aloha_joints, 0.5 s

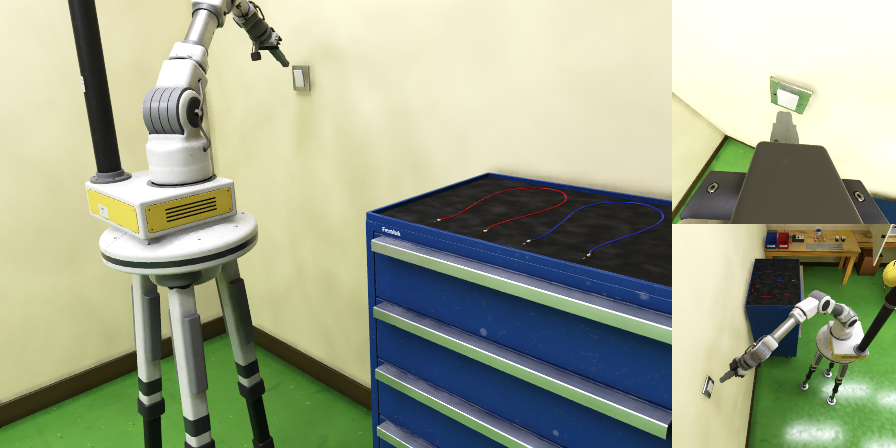R joints -29 41 18 64 -52 34 51, 665 433 1248, 75 25 -61, 32 -95 0, 0. Torso joints 376. Camera -582 -1160 1334, 64 71 -31, 73 -68 -5
[-0.506, 0.710, 0.314, 1.123, -0.900, 0.598, 0.898, 0.00, 0.376]

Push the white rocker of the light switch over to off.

[-0.512, 0.808, 0.307, 1.016, -0.900, 0.598, 0.876, 0.00, 0.376]
